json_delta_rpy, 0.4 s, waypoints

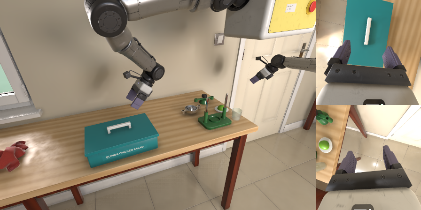R 237 -342 161, 61 21 -77, 32 -95 0, 70. L 216 524 225, 5 65 -76, 100 -7 0, 85. Base. Camera -473 706 568, 81 -36 -46, -43 -90 -5

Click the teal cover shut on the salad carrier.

{"done": true}
